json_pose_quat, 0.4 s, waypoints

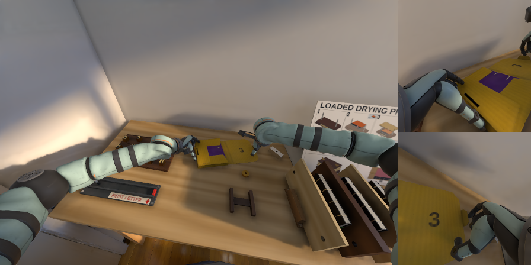R 538 -339 834, -10 10 -99, 69 -71 -14, 32, tips 12 10 91, 12 73 90, 5 37 62. L 571 -71 846, -4 -57 -82, -95 28 -15, 59, tips 12 11 103, 13 -84 105, 5 -37 63. Base. Head -8 32. Camera 177 -13 1319, 73 -12 -68, -14 -99 3
{"right": {"position": [0.538, -0.339, 0.834], "rotation": [0.064, -0.924, -0.377, 0.029], "gripper": 0.032, "thumb": [0.012, 0.010, 0.091], "index": [0.012, 0.073, 0.090], "middle": [0.005, 0.037, 0.062]}, "left": {"position": [0.571, -0.071, 0.846], "rotation": [0.192, 0.552, -0.778, 0.232], "gripper": 0.059, "thumb": [0.012, 0.011, 0.103], "index": [0.013, -0.084, 0.105], "middle": [0.005, -0.037, 0.063]}, "base": [0.000, 0.000, 0.000], "head": [-0.140, 0.559]}

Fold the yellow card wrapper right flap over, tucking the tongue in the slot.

{"right": {"position": [0.538, -0.332, 0.823], "rotation": [0.071, -0.921, -0.381, 0.033], "gripper": 0.027, "thumb": [0.013, 0.010, 0.091], "index": [0.014, 0.062, 0.091]}, "left": {"position": [0.570, -0.073, 0.838], "rotation": [0.199, 0.553, -0.778, 0.221], "gripper": 0.044, "thumb": [0.014, 0.010, 0.104], "index": [0.012, -0.074, 0.107]}, "head": [-0.138, 0.558]}
